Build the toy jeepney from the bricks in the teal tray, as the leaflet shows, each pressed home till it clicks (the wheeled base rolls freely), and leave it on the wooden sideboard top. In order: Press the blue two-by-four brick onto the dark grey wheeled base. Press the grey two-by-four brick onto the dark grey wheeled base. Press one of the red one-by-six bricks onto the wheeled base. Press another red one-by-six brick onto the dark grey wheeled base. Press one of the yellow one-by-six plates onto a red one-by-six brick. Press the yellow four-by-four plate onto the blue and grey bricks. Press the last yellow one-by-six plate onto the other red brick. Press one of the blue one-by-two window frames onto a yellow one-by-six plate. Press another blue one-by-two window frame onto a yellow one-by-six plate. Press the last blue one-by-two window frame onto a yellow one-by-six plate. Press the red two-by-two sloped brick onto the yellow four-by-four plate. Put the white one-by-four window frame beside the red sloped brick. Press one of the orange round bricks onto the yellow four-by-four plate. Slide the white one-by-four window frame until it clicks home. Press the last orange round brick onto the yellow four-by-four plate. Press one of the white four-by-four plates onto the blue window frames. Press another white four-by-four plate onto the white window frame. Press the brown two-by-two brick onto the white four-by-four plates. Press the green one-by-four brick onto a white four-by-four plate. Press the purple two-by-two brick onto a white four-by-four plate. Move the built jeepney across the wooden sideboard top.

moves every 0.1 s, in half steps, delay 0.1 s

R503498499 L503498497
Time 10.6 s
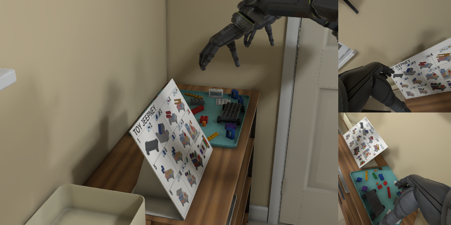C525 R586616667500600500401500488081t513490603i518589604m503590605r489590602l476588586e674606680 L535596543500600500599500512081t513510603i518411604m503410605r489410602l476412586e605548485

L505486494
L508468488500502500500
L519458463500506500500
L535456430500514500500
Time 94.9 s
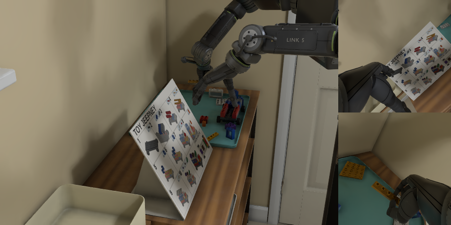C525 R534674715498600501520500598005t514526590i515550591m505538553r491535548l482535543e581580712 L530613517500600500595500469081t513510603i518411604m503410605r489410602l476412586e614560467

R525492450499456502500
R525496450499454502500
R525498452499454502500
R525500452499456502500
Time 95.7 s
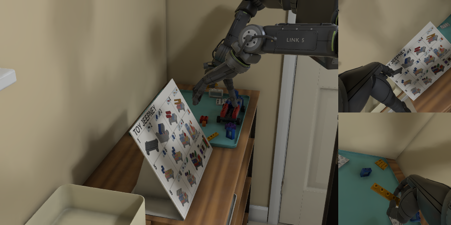C525 R542673697496600499465499594005t514526590i515550591m505538553r492535547l482535543e590579717 L530613517500600500595500469081t513510603i518411604m503410605r489410602l476412586e614560467

R525500452497456503500
R525500452497454503500
R524500454499456502500
R525500452499456502500
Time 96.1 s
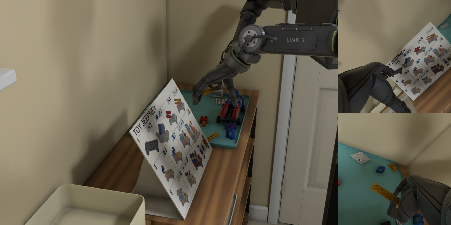C525 R546673689495600497441500580005t514526590i515550591m505538553r492535547l482535543e593579718 L530613517500600500595500469081t513510603i518411604m503410605r489410602l476412586e614560467

R525502452497456501500
R525502452497454501500
R525504455497454501500
R525508455497456501500t501504498r500501500e514510502
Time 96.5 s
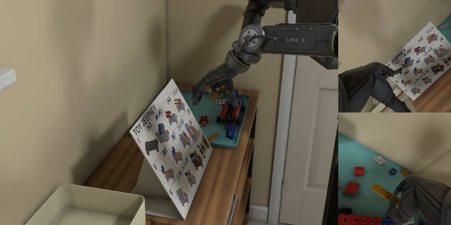C525 R550673680496600495421500561005t514526590i515550591m505538553r492535547l482535543e595579718 L530613517500600500595500469081t513510603i518411604m503410605r489410602l476412586e614560467

R524512454497456501500e508510502
R522516457497460501500
R519520460497464501500
R515528472497474501500
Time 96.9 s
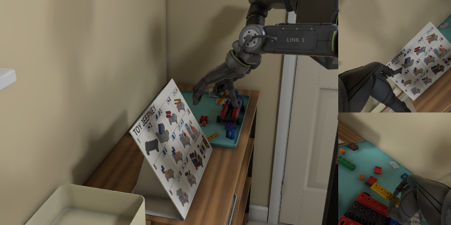C525 R553675672497600493408500538005t515526590i515550591m505538553r492536547l482535543e596581718 L530613517500600500595500469081t513510603i518411604m503410605r489410602l476412586e614560467

R509532485497484501500
R505526494
hold
R503502499500498500500
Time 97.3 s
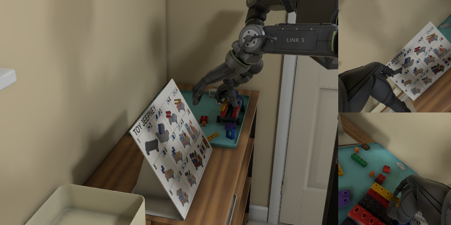C525 R555681669497600492404500529005t515526590i515550591m505538553r492536547l482535543e594584717 L530613517500600500595500469081t513510603i518411604m503410605r489410602l476412586e614560467

hold
hold
R502500501495500497500
R502502501490500493500
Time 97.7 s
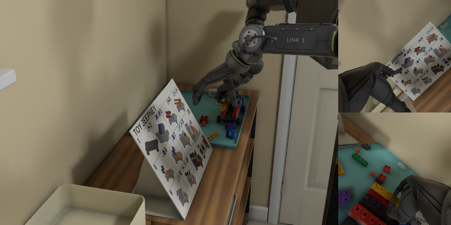C525 R555681669498600492404500528005t515526590i515550591m505538553r492536547l482535543e594584717 L530613517500600500595500469081t513510603i518411604m503410605r489410602l476412586e614560467

R501504503485498491500
R501504503481498489500
R501502503483498490500
R501502503486500491500
